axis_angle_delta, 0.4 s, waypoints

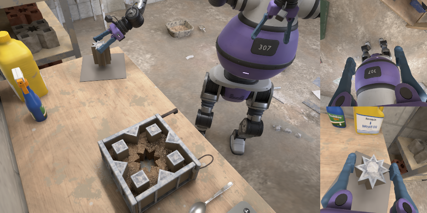R 332 -772 1009, 46 -73 -50, -85 -53 0, 86. L 372 -64 1172, 0 0 -100, 0 -100 0, 100. Camera 1174 -328 1570, -67 -11 -73, -20 98 4

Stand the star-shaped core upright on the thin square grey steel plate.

right position: 0.0 -0.1 -1.8; gripper: 7.7
left position: 0.0 0.1 0.0; rotation: -0.94 -0.33 0.01 0.1
